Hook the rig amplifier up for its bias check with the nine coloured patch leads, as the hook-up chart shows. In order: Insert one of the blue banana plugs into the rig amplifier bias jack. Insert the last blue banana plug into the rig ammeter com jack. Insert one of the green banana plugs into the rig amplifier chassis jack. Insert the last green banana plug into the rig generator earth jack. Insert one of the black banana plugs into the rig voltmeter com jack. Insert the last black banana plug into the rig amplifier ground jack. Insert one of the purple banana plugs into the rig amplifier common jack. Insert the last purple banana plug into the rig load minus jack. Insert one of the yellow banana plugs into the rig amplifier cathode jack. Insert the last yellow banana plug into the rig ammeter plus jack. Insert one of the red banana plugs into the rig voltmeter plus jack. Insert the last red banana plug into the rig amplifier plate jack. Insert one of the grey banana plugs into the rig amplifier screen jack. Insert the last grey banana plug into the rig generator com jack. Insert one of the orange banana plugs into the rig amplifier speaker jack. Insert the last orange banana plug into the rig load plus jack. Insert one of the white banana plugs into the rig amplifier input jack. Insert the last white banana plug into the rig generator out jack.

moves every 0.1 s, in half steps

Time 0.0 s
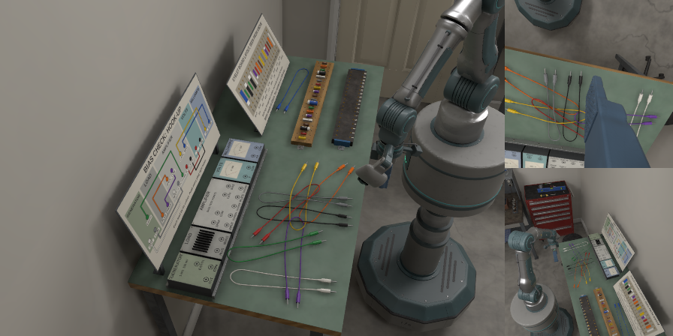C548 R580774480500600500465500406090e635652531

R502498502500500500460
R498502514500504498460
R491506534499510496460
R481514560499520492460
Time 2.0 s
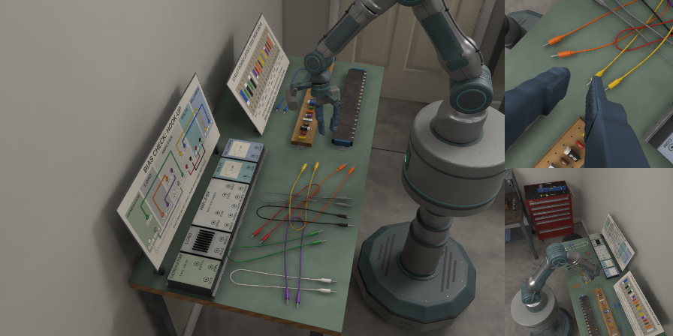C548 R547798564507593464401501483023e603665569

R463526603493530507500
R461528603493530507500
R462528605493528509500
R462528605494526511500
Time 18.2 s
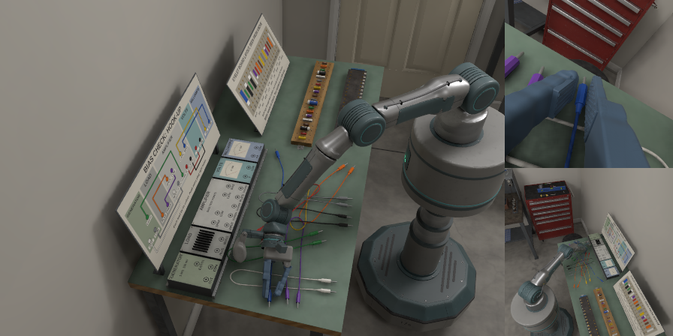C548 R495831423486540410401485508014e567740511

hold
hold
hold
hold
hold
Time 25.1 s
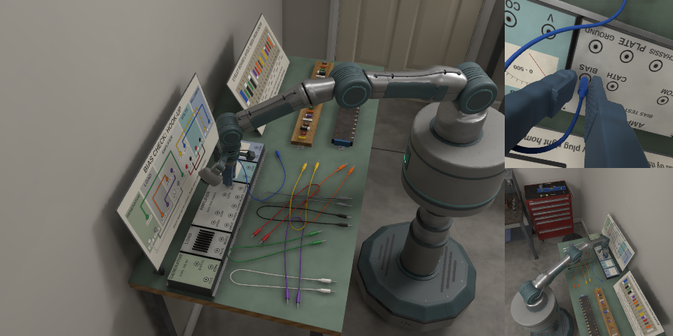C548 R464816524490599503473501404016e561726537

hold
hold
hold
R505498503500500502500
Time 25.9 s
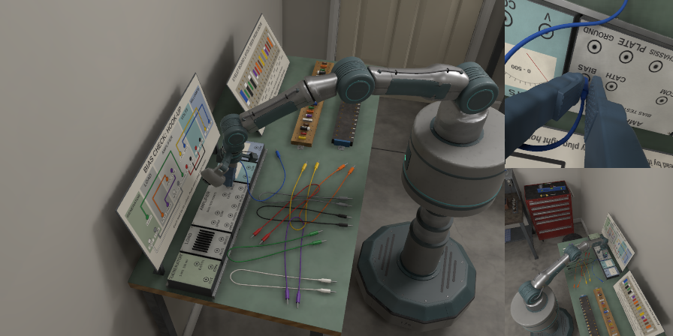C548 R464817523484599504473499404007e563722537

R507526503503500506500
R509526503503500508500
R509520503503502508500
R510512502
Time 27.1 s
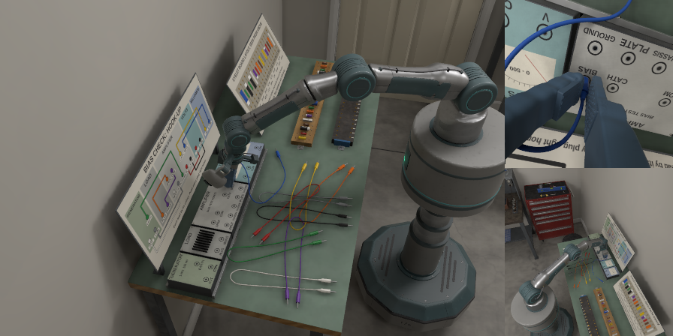C548 R464818523482598505473500404008e564719537

hold
hold
hold
R504498501500500500500
R508488501
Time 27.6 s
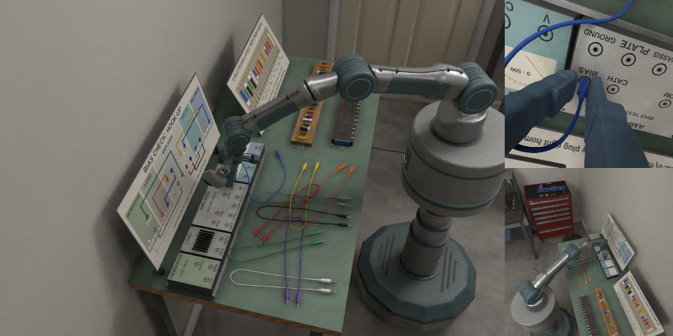C548 R464818523483598505473500404015e563719537

R512468498
R519442495500498500500
R527422492502494500500
R531422491508488499509
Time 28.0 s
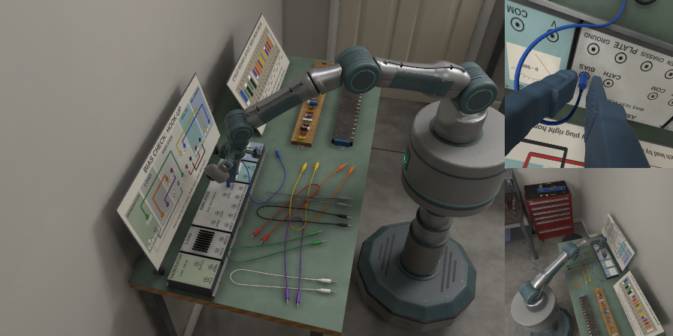C548 R467811523482598505474500404015e567710536

R529436491516478498500
R527450494520470497500
R530454495521468495500
R535456503521468493500
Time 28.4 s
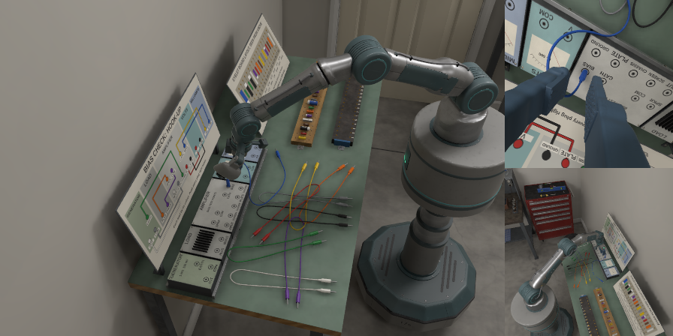C548 R472799521482598513490511401024e572701533

R540464512521470491500
R542476524523472488500
R542488534524472486500
R540500538524474484500
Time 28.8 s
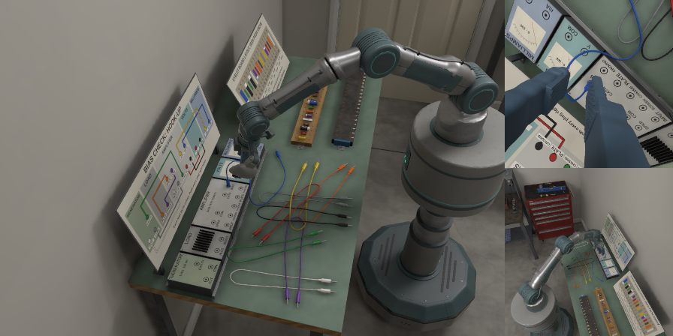C548 R480793525485596526515528405024e576695532

R539508541524474484500
R537512541522474483500
R537514541522474483500
R535514541521476481500
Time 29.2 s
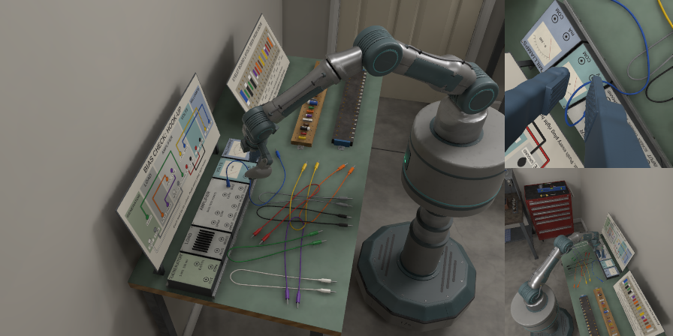C548 R486795532489593536533538414024e576694531

R535514541523476480500
R533514542523476480500
R532514540521476479500
R534514539521476479500
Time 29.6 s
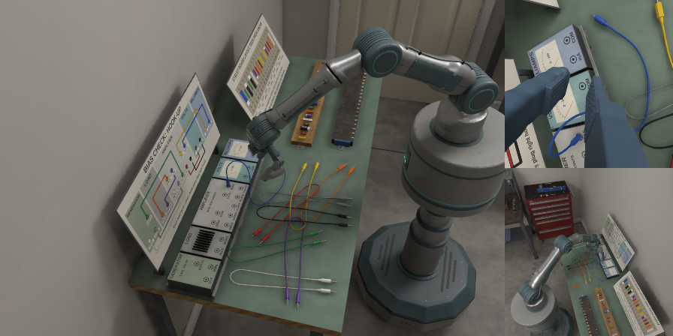C548 R493799540494587549553544428024e576694531

R532514540521476479500
R534514539521476477500
R532514540521478477500
R532514540521478477500
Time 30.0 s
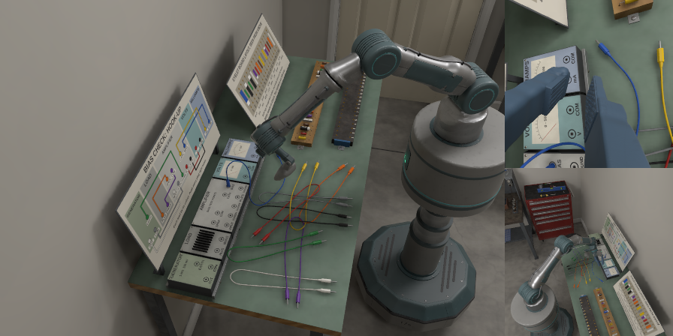C548 R500803549498579562573543447024e575696530

R530512540520478475500
R530512540518478475500
R530512540518478475500
R532512540518480475508
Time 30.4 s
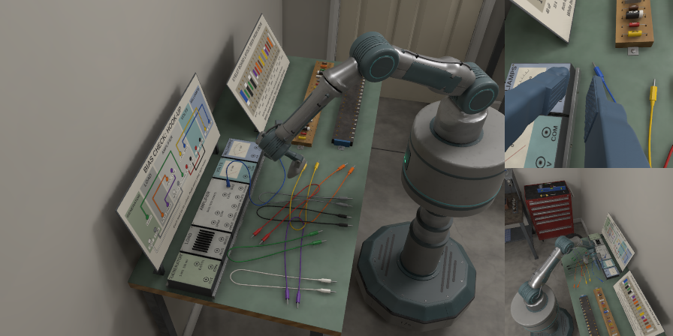C548 R505806556501571570586536463024e574698530

R532512538520480473500
R530514538518480473500
R528516536518480473500
R526518538518480473500
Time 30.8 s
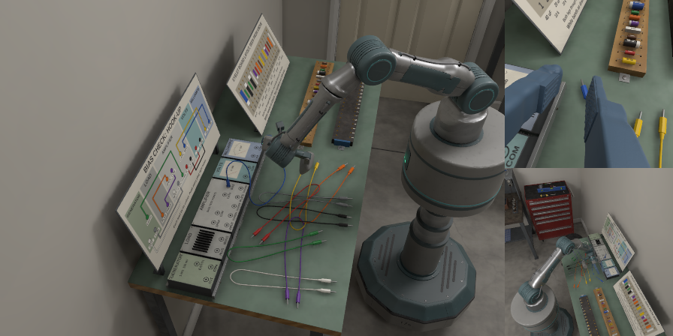C548 R510809563502561579595522480032e573701530

R524524537518480471500
R517528534518482471500
R511534531518482473500
R500538524516480473500
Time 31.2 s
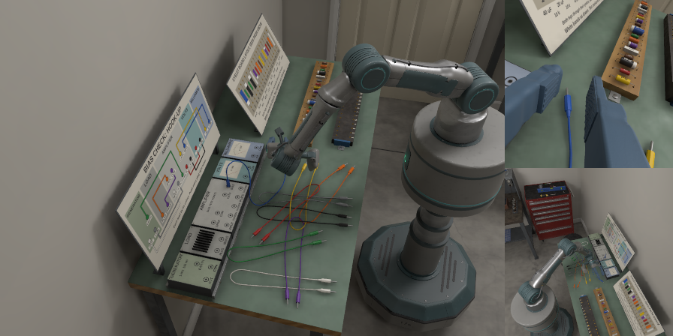C548 R514815571502549587600502497032e569708530

R492542515516478475500
R487542510513480480500
R487538506510486486500
R489526506505492493500
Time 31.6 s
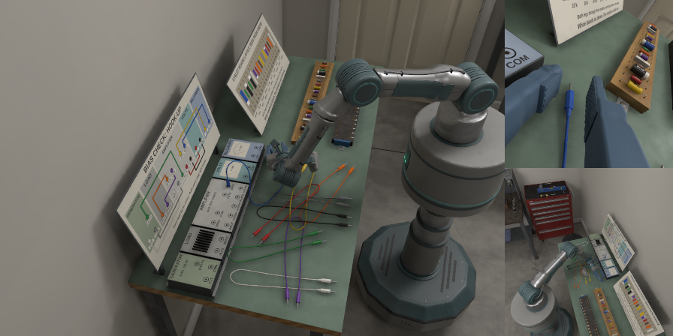C548 R512823573497541591599487509032e565719529

hold
hold
hold
R500502500500484500487
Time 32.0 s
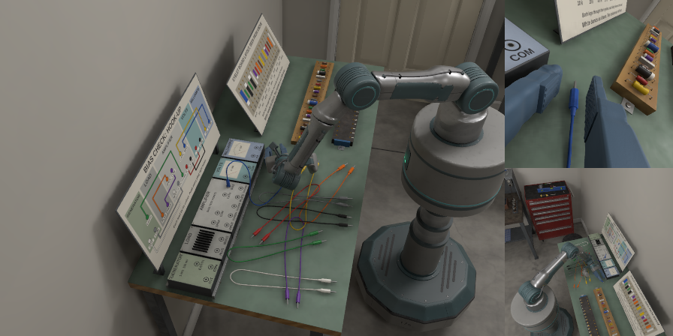C548 R511826574496540592598485511032e565721529

R498508500500470500486
R500514502500474500500
R501516504
R499516504
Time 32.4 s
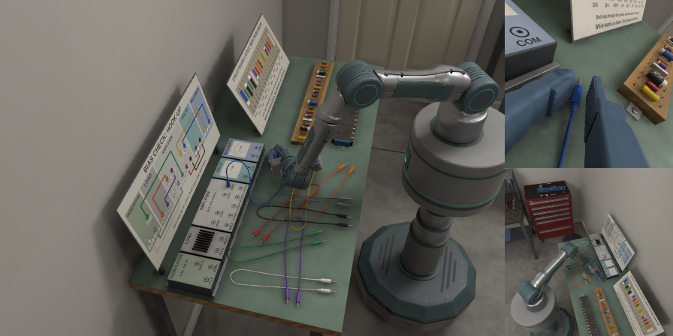C548 R510829574482540590596485525018e565719528

R496510503498500500497
R498506502
R502506502
hold
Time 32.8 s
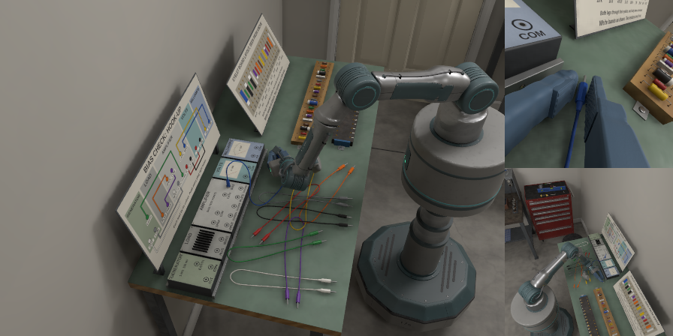C548 R509831574482540590596485525015e565721528

hold
R502502502500500500485
hold
hold
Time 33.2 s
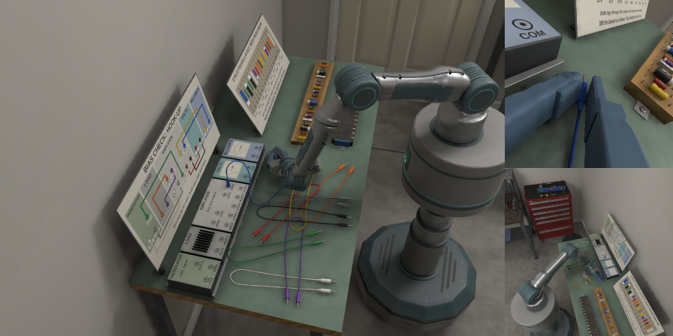C548 R509831574482540590596486525010e565721528

hold
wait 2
R504480501498502500500
R504462501496504501500
R502454502487512506500
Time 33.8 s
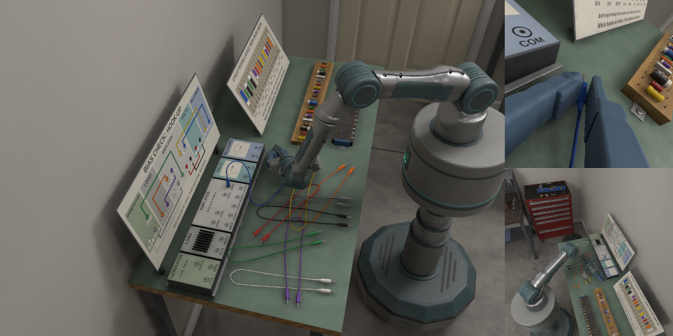C548 R509828574483541590596486525010e566718529

R500462502479518511500
R496468503474522514500
R498470502472524512500
R498472500470524513500
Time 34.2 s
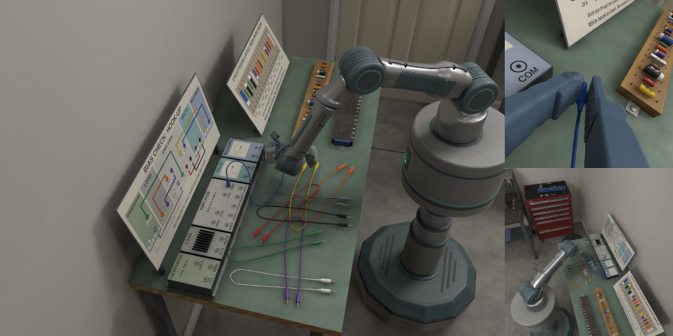C548 R509821574492554584599497512010e568708533

R498474500470524515500
R500476502472524514500
R500476502472524514500
R498476502472522516500
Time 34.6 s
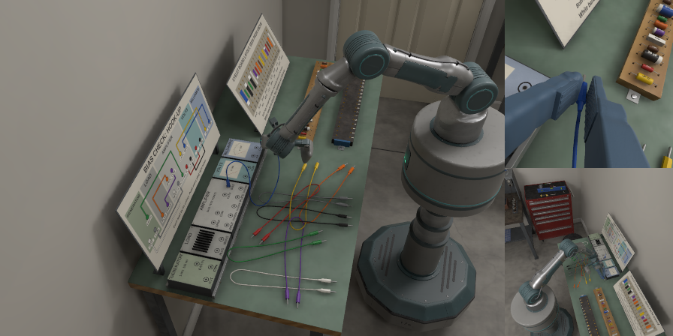C548 R508817574499569572600508495010e571700539

R496476503472522516500
R496476503472522516500
R494478501470524517500
R494478501472524516500
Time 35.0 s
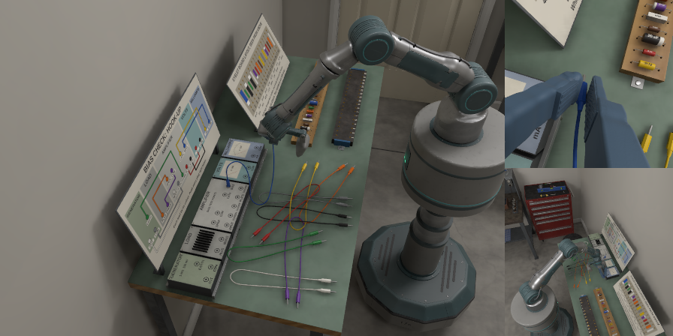C548 R507813574500582557596516476010e574693545

R494480499472522516500
R494482499472522516500
R492482499472524516500
R492482499472524516500
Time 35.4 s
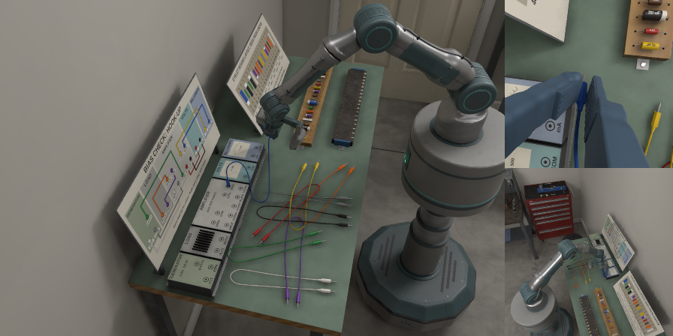C548 R505809574499591541588521457010e578687551

R490482498474524518500
R491484497474524518500
R490486498474524518500
R490488498474524518500
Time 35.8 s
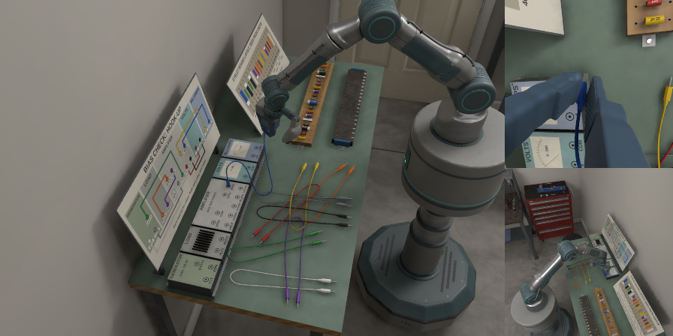C548 R502807573493597525577521439010e581683556

R489488496474524518500
R489486496474526518500
R487488496474526516500
R487490496476526516500
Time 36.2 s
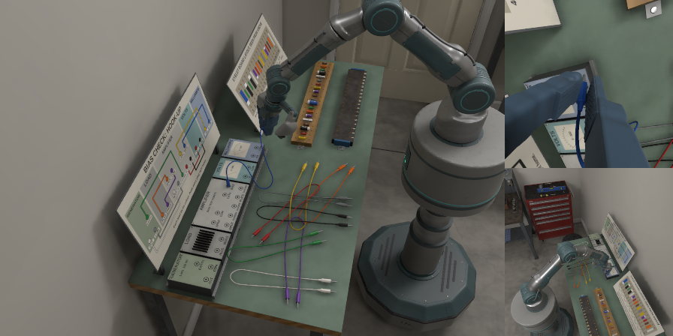C548 R499805572484598510561518423009e583681560

R487492494476526518500
R487492494478528517500
R485492494478528517500
R485496492478528516500
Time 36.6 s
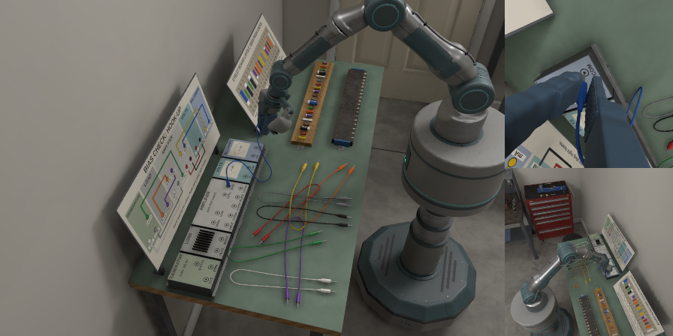C548 R496804571474597499543511411009e585679563

R485500492480530515500
R485506492480532515500
R487510494482532515500
R491516497484532513500
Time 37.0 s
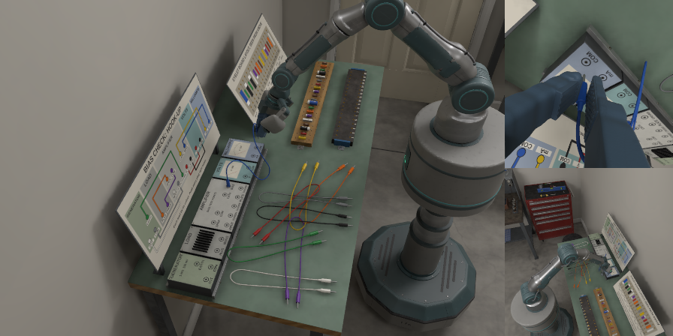C548 R492805570463593493522501402009e585679565

R494520501485530508500
R496532503491520505500
R496536503
R500526500
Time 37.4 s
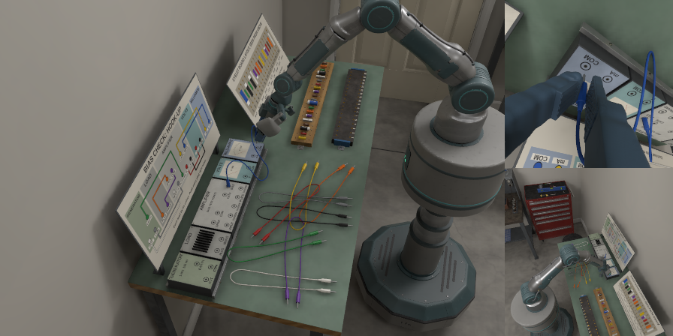C548 R491810570459591493507495400009e582683565

R502508500
hold
R502496502498500500500
hold
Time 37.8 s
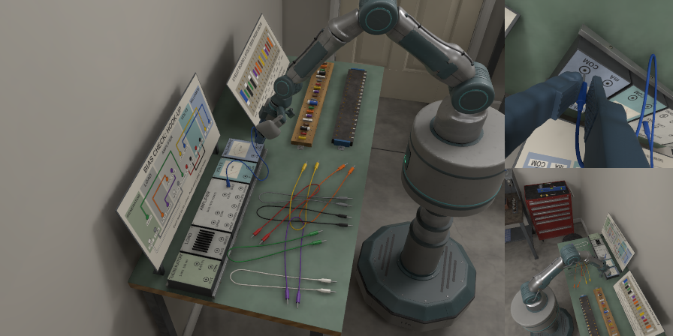C548 R491813570458591492508495400010e582683566

hold
hold
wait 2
R504498499
hold
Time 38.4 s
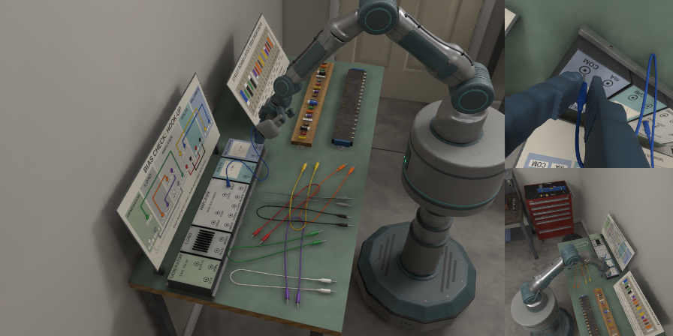C548 R491813570459591492507495400010e581684566

hold
R502496500
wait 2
R502502500
R500508500
R500512502
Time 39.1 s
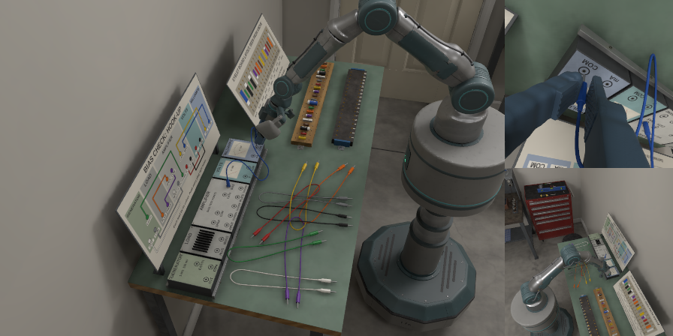C548 R491814569459591492508495400010e581684566

R502512502
R504512501
R504514499
R502518500
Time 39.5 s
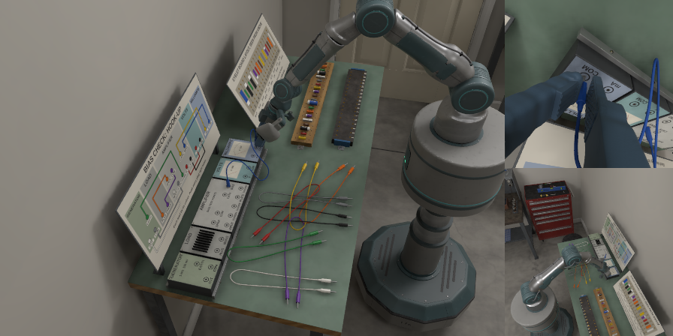C548 R490816570459591492508495400009e580686566

R502522500
R500526500
R500524500
R502522500
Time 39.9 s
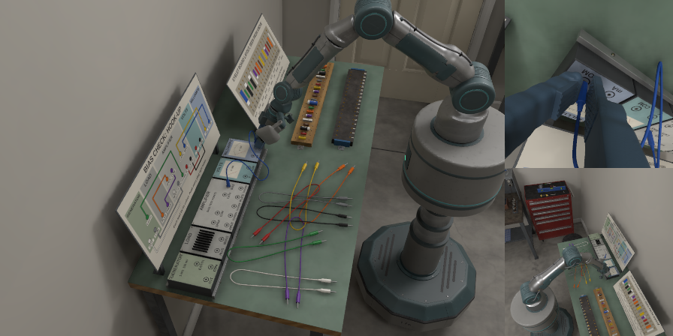C548 R490819570457590492507495400009e578688566

hold
R504504499
R506496499
R506494499
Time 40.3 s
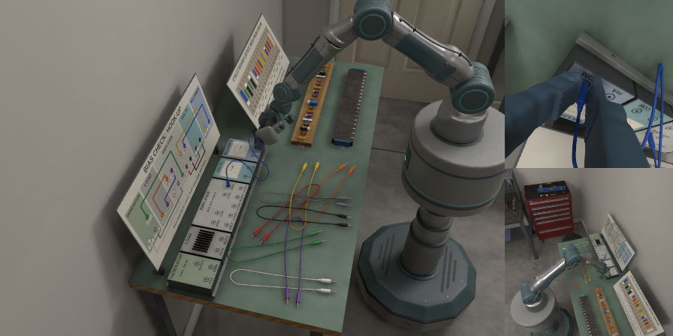C548 R490820570458590492507495400009e578688566

R506494499
hold
hold
hold
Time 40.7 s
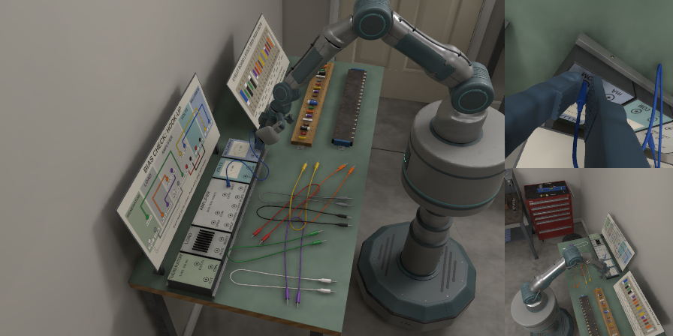C548 R490820570459591492507495400010e578688566

R504494499500500500510
R504494499500500500506
hold
hold
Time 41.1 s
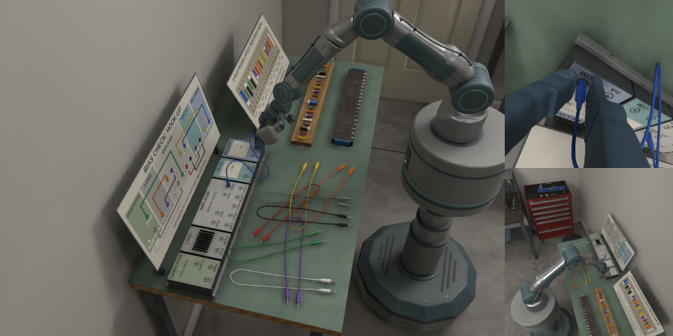C548 R491819569459591492507495400016e578687566

R504490501
R510470502
R521442503
R531418503498498498500
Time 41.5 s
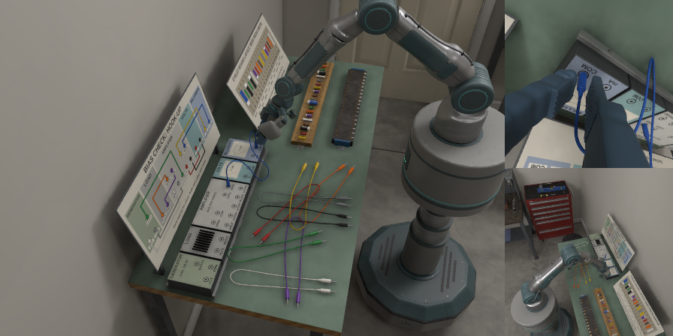C548 R492814570459591492507495400016e582683566

R539406504495494493508
R550404509493488483500
R562420511492484473500
R572444509493484465500
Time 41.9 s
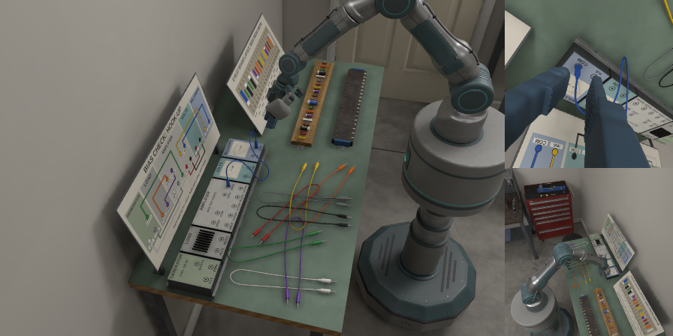C548 R503795571471594485515489402024e593672567

R576472505496486462500
R573492501498488462500
R571504499498488462500
R567510500500488460500
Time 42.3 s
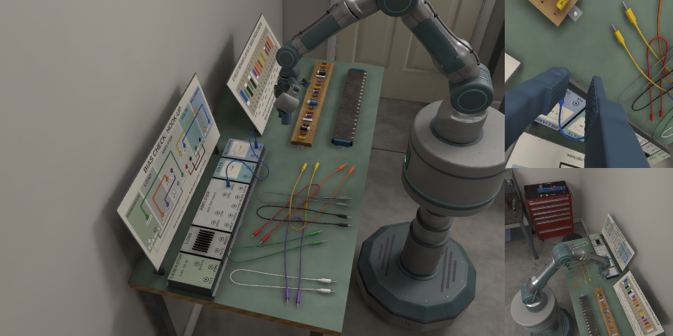C548 R517793571497598482519483403024e594671568

R564512498502488461500
R562512498504488461500
R560512497504488461500
R556512497506488463500
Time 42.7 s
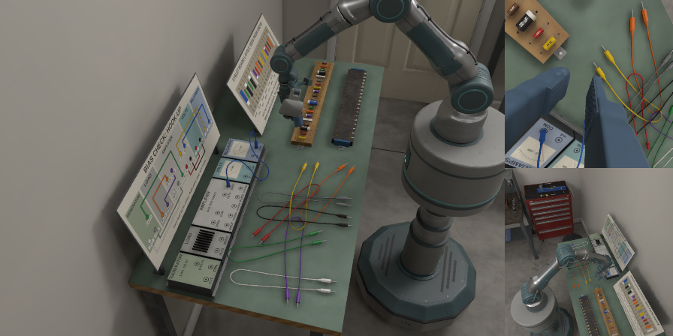C548 R529796571524596485522480405024e589675567

R554512498508490462500
R552510498508490462500
R552510498508488462500
R550510498509488464500
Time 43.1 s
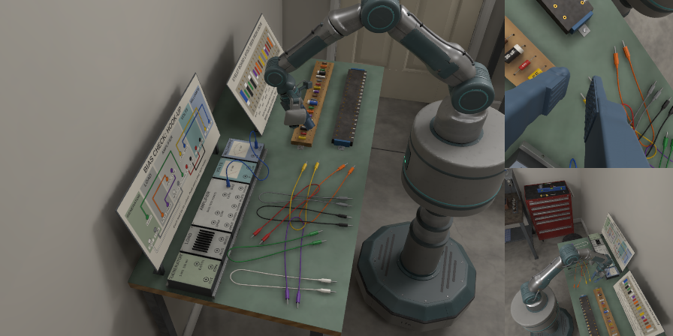C548 R538798570546589492524479405024e583682565

R548510499511490464500
R546510497513490464500
R546510497513490464500
R544510497513488466500
